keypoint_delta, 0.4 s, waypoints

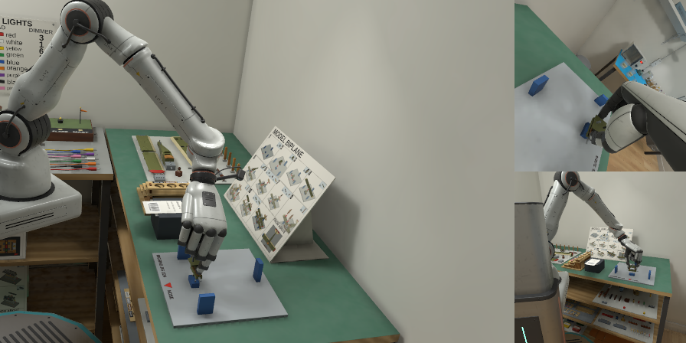R -33 721 1120, -16 98 -8, 35 -2 -94, 12, tips 21 41 177, 22 87 178, 9 63 94, -14 59 84, -31 58 76. Base. Camera 793, 6 38 92, 99 -16 0

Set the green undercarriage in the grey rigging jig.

R492508499512501490503501512t501507499i501493498m500500500r500500500l501500499 B500500501
